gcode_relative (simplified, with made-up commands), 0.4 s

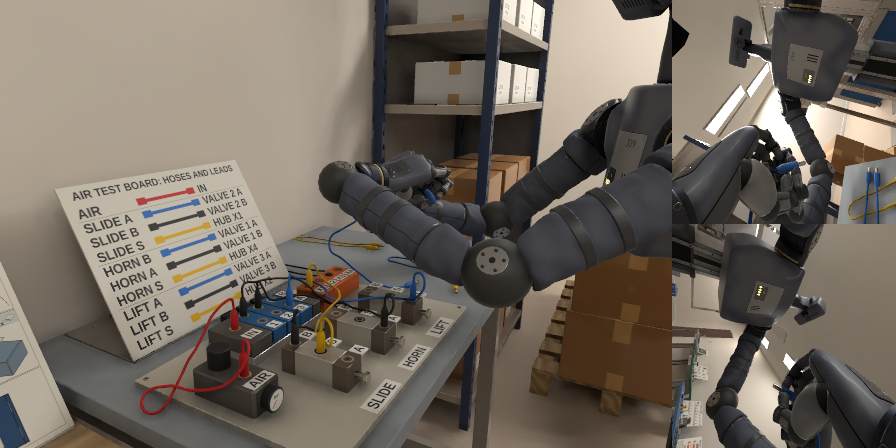R 441 -24 1051, -16 99 -5, -74 -9 66, 0, tips 18 36 105, 19 56 108, 6 45 62, -10 42 56, -22 41 51. L 448 -42 1059, -34 -78 -53, 77 9 -63, 12, tips 18 -28 106, 17 -67 108, 6 -43 74, -10 -40 66, -21 -39 59. Base. Camera 449 938 1251, 18 -95 -25, -98 -19 0

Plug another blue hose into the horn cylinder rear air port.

G4 P0
